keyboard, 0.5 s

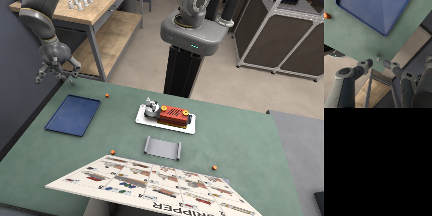R -417 567 590, 1 100 0, -95 1 -32, 26, tips 0 -26 176, 30 124 157, 0 24 178, -30 122 159. Base. Camera 641, 7 80 59, 100 -9 0

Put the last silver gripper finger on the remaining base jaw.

> a4 f1 w2 e1 x1
